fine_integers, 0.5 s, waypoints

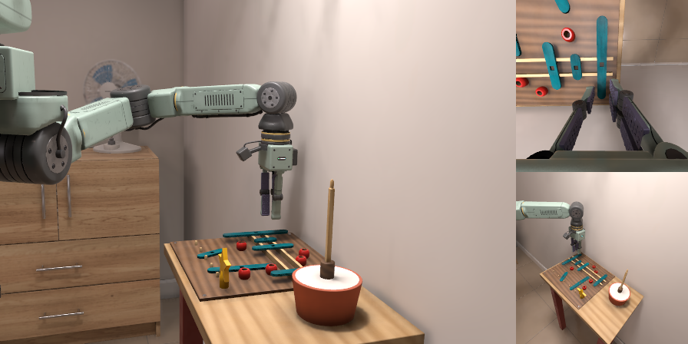R 704 101 68, 0 0 -100, -5 100 0, 25. Base. Camera 392 -959 353, 25 95 -18, 97 -25 3
70377,10058,6772,-861,31401,-6,2451,0,0,0

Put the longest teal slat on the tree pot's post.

70410,9948,3136,-857,31397,-7,2451,-6,27,2
